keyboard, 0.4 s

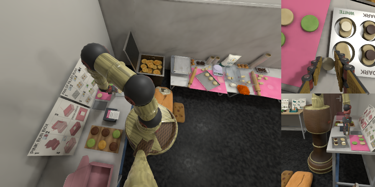R -280 960 498, 2 93 36, 99 -8 15, 30. Base. Camera 1031, 0 90 44, 100 0 0

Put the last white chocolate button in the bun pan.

> d39 f13 w34 x5
